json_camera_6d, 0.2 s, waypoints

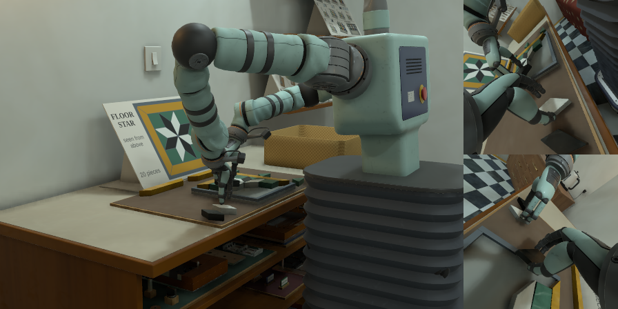R -14 69 1590, 0 98 18, -69 13 -71, 27, tips 13 20 104, 20 59 105, 6 59 105. L -20 112 1459, 1 98 18, -19 18 -97, 42, tips 13 -12 105, 20 -66 105, 5 -67 105. Base. Camera 423, 0 -98 -18
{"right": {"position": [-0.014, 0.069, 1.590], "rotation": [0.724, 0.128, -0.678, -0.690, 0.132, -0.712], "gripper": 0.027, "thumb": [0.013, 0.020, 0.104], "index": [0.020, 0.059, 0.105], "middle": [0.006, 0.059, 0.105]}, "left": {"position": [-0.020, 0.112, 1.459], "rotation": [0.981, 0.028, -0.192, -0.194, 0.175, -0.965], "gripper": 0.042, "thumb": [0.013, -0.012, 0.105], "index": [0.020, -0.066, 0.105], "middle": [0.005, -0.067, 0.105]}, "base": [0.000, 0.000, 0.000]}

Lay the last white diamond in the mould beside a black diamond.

{"right": {"position": [0.031, 0.063, 1.625], "rotation": [0.782, 0.109, -0.614, -0.624, 0.149, -0.767], "gripper": 0.012, "thumb": [0.014, 0.031, 0.102], "index": [0.019, 0.053, 0.104], "middle": [0.005, 0.054, 0.104]}, "left": {"position": [-0.020, 0.112, 1.459], "rotation": [0.981, 0.028, -0.192, -0.194, 0.174, -0.965], "gripper": 0.042, "thumb": [0.013, -0.012, 0.105], "index": [0.020, -0.066, 0.106], "middle": [0.005, -0.067, 0.105]}, "base": [0.000, 0.000, 0.000]}
